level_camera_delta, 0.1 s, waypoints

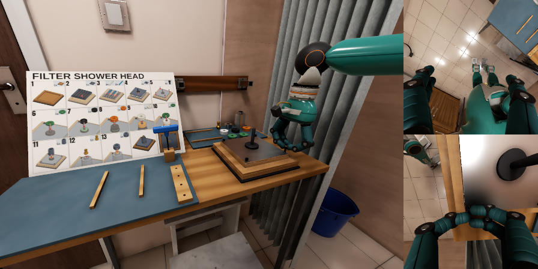R 252 199 381, -3 100 2, -33 -3 94, 0, tips 0 -9 129, 12 7 130, -12 4 129. L -298 -138 -91, 0 100 0, 62 0 78, 126, tips 0 75 145, 12 -74 147, -12 -74 147. Base. Head -52 22. Camera 251, 0 37 93, 100 0 0

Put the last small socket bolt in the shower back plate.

R500504500t500500499i500499499m500500500 L500500500500500500500 B500500500 E504500
